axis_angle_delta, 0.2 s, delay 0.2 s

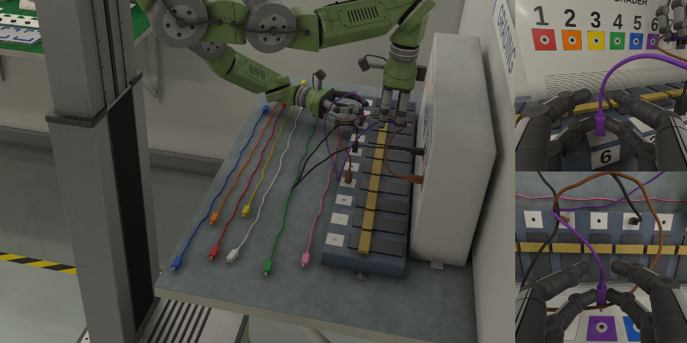R 556 77 171, -3 0 -100, -4 100 0, 22, tips 19 -19 146, 18 19 147, -18 11 145, -18 -10 144. L 477 283 71, 95 -32 0, -32 -95 -3, 23, tips 18 20 147, 18 -19 147, -18 -11 146, -18 10 145. Base. Camera 536 -1161 816, -19 81 -55, 97 24 2

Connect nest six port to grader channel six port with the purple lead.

right position: 0.1 0.1 0.0; rotation: -0.89 0.44 -0.13 0.1; gripper: 2.2; thumb: 0.0 0.0 0.0; index: 0.0 0.0 0.0; middle: 0.0 -4.9 -4.3; ring: 0.0 4.8 -4.1
left position: 0.1 -0.1 -0.4; rotation: -0.46 0.89 0.05 0.7; gripper: 2.3; thumb: 0.0 0.0 0.0; index: 0.0 0.1 0.0; middle: 0.0 5.1 -4.5; ring: 0.0 -5.0 -4.5
base: 0.0 0.0 0.0
